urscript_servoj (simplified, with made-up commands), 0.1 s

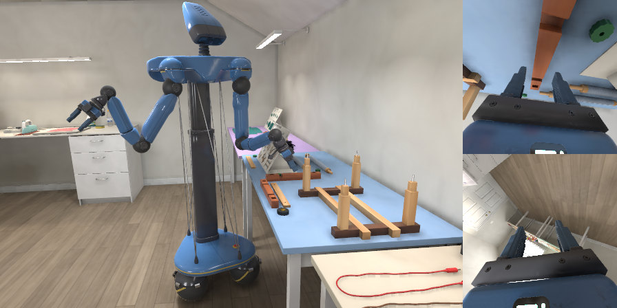R joints 81 29 132 1 -111 -57, 166 -725 1207, 13 -75 -65, 44 63 -64, 60. L joints 12 -6 119 -24 -96 52, 415 381 892, 16 45 -88, -94 33 0, 54. Torso joints 701. Base. Camera 1793 -582 1371, -90 38 -23, 39 92 -3
right: servoj([1.4080, 0.4990, 2.3025, 0.0119, -1.9343, -1.0019])
right: rq_move(91)
left: servoj([0.2130, -0.1054, 2.0696, -0.4218, -1.6770, 0.9131])
left: rq_move(108)
set_torso([0.701])
set_base([0.000, 0.000, 0.0000])

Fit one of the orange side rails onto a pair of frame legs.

left: servoj([0.2128, -0.1220, 2.0094, -0.4192, -1.6051, 0.9451])
set_base([0.000, 0.000, -0.0004])
